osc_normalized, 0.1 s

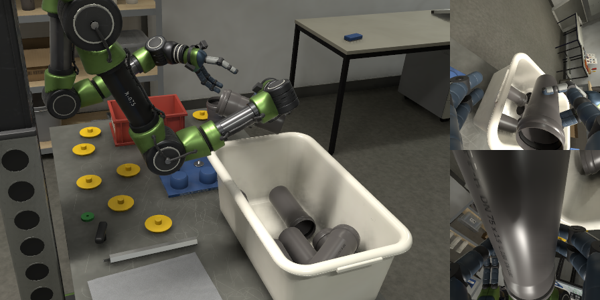R 556 -19 363, -18 66 -73, -55 -69 -48, 67, tips 0 -42 145, 12 42 147, -12 43 147. L 527 119 415, 77 -38 -52, 15 -68 72, 106, tips 0 62 145, 12 -61 147, -12 -61 147. Base. Camera -37 -1298 1038, 32 80 -50, 93 -35 4

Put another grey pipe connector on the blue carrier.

[-0.002, 0.003, 0.006, 0.006, -0.003, 0.002, 0.17, 0.000, 0.000, 0.000, 0.000, 0.000, 0.000, 0.000, 0.000, 0.000, -0.104, -0.082, -0.002, -0.035, -0.049, -0.015, -0.69, 0.000, 0.000, 0.000, 0.000, 0.000, 0.000, 0.000, 0.000, 0.000, 0.000, 0.000, 0.000]
